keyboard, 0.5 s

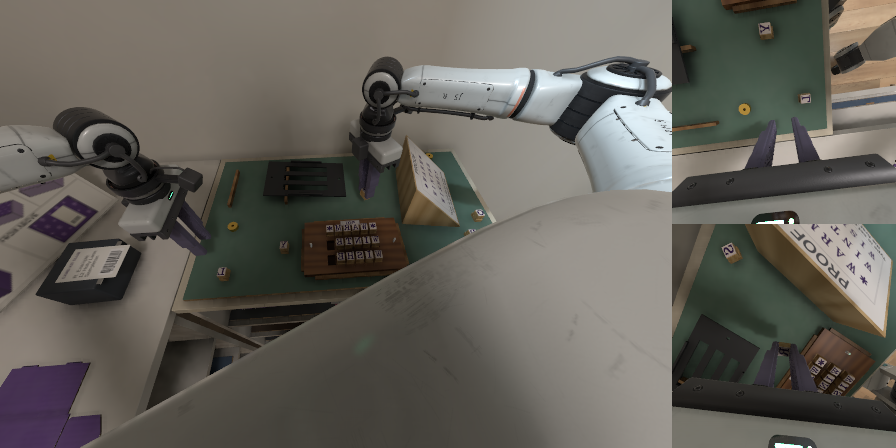R 80 433 412, 0 100 1, 47 1 -88, 20. L -297 428 248, 0 100 0, 8 0 -100, 29. Base. Head -28 55. Camera 512, 0 82 57, 100 0 0

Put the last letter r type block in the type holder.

R> a80 s117 e20 x6
